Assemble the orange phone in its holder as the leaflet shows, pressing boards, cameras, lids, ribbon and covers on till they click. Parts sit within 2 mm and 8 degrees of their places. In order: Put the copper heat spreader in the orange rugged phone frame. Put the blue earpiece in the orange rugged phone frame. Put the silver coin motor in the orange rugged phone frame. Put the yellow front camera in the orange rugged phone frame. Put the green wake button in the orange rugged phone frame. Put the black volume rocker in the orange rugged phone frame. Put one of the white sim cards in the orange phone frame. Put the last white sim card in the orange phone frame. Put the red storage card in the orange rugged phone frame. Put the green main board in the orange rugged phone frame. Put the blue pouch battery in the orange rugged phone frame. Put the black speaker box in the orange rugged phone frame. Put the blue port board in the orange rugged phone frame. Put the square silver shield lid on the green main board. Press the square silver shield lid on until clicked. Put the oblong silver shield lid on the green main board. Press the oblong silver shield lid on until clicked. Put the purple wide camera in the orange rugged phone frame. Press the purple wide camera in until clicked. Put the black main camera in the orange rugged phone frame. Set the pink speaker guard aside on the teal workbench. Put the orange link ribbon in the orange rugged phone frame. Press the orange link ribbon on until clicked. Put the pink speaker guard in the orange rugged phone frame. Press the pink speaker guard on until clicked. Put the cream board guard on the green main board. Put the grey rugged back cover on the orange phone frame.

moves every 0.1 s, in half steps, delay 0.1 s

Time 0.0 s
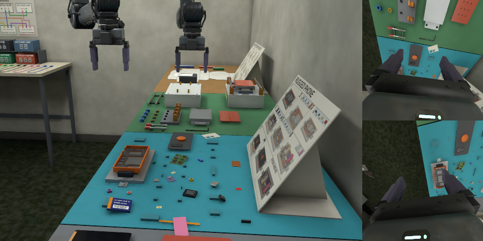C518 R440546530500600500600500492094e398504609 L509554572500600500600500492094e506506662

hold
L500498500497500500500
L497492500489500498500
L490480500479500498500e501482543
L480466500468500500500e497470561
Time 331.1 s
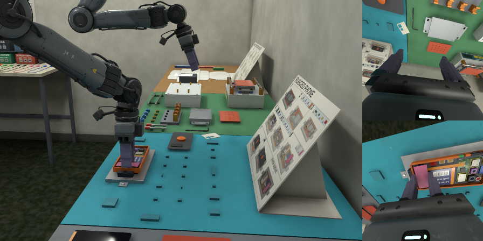C518 R461605473499600491508509599029e412500420 L514552585534594497507500600094e405507588

hold
R500500500500500500503
hold
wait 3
R500496500
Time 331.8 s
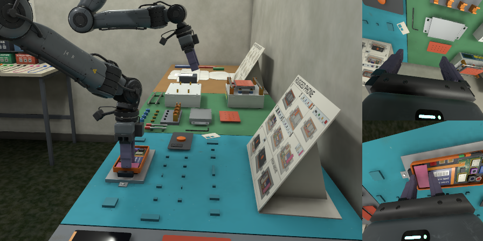C518 R461605473499600491508509599032e412500420 L514552585534594497507500600094e405507588

R498494501
R500494503503500500500
R501496512507500500500
R502498523512500499500
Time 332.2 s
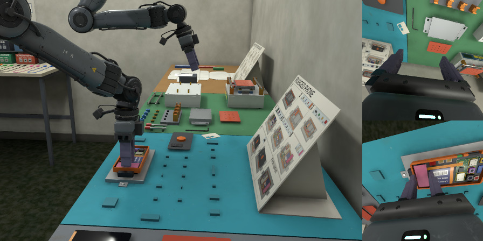C518 R461604474499600494508506600032e410500420 L514552585534594497507500600094e405507588

R503500528512500499500e491502509
R501502519509500499500
R502506506
R498510501
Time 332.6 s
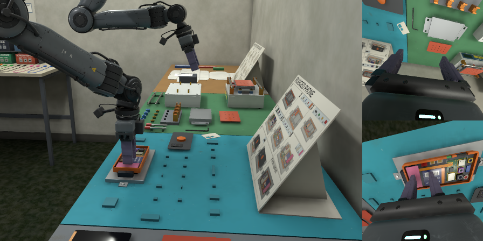C518 R461604478500600500508500600032e409500422 L514552585534594497507500600094e405507588

R501512502
R501512502
R501514502
R500516500
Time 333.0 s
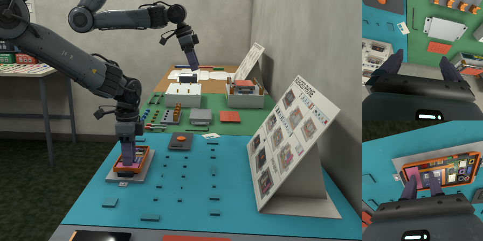C518 R461605478500600500508500600033e409501422 L514552585534594497507500600094e405506588

hold
R501514502
R501512502
R501506502
R501500502
R501496502
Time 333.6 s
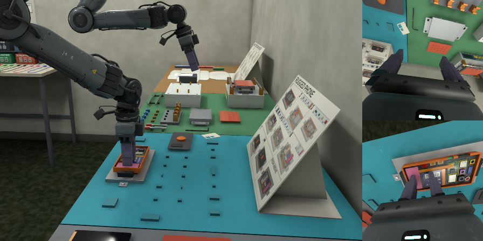C518 R461605478500600499508501600033e409501422 L514552585534594497507500600094e405507588

R501494502
R500496500
hold
hold
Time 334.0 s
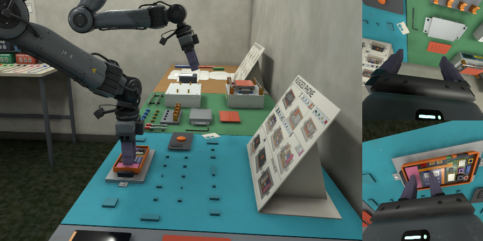C518 R461605478500600500508500600032e409501422 L514552585534594497507500600094e405507588

R500494500
R500486500
R500484500
R500484500
